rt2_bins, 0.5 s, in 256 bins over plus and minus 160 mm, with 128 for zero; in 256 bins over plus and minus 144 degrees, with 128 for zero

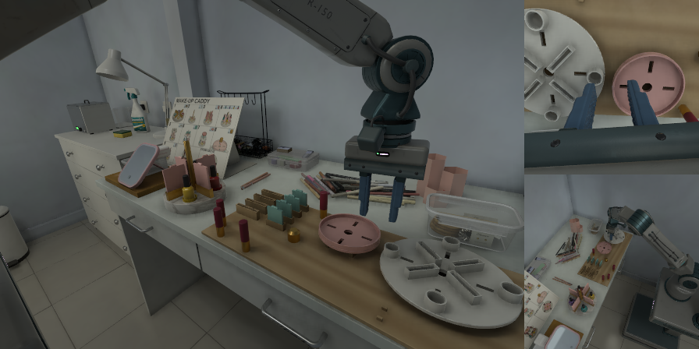R 585 -280 119, 0 -1 -100, -9 100 -1, 34. Base. Camera 177 -368 349, 72 59 -37, 61 -79 -7

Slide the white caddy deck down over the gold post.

0 135 56 99 128 128 122 175 128 128 128
